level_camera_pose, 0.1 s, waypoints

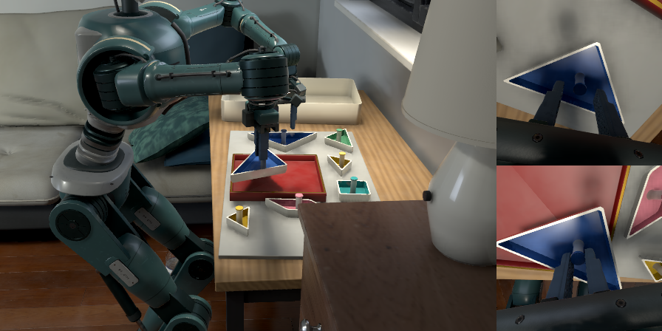R 36 583 1342, 1 100 -1, 33 -1 -94, 17. L 110 623 1640, 0 100 0, -98 0 -21, 40. Base. Camera 695, 0 42 91, 100 -1 0
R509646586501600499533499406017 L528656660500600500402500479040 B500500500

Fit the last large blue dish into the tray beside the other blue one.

R502652600500600500563500423000
